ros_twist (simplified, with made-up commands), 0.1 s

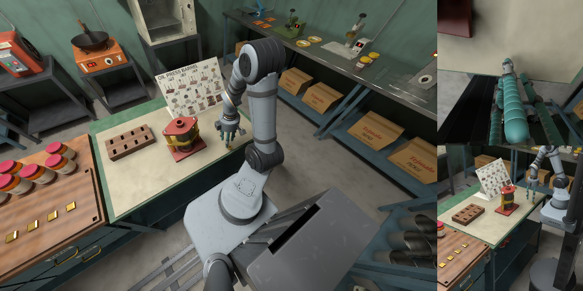R 375 -182 65, 1 0 -100, 79 -61 0, 49. Base. Camera -1 129 747, 46 -31 -83, -56 -83 0

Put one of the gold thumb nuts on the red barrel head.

twist: {linear: {x: 0.001, y: -0.001, z: -0.010}, angular: {x: 0.00, y: 0.00, z: 0.00}}
gripper: {position: 0.049}
cmd_vel: {linear: {x: 0.000, y: 0.000}, angular: {z: 0.00}}
